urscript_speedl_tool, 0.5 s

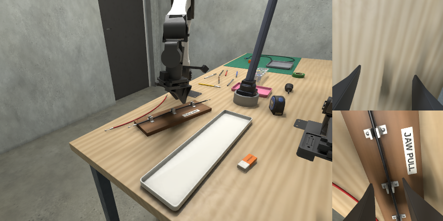R 48 284 638, -9 100 -3, 55 2 -84, 42. L 298 239 236, 5 100 3, 75 -2 -66, 75. Camera 351, -1 46 89, 100 3 0

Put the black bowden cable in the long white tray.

speedl(in_tool([0.001, 0.001, 0.014, -0.01, -0.01, 0.00]), a=5) # right
rq_move(112) # right
speedl(in_tool([0.000, 0.000, 0.000, 0.00, 0.00, 0.00]), a=5) # left
rq_move(0) # left
